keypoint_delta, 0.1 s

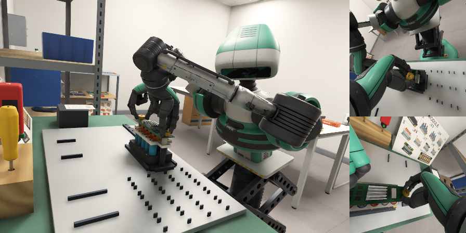R -89 187 732, 0 100 0, -100 0 -8, 19, tips 16 29 125, 24 63 125, 6 63 125, -10 43 56, -22 42 51. L -2 185 592, -1 100 1, -40 0 -92, 18, tips 15 -30 125, 24 -64 126, 6 -63 126, -10 -43 56, -22 -42 51. Base. Camera 313, 3 24 97, 99 -13 0

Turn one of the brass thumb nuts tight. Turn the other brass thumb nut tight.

R500499501485501499515501500t500504499i499498499m500498499r500500500l500500500 L501499500505501512493501485t500496499i500502499m500501499r500500500l500500501 B500500500
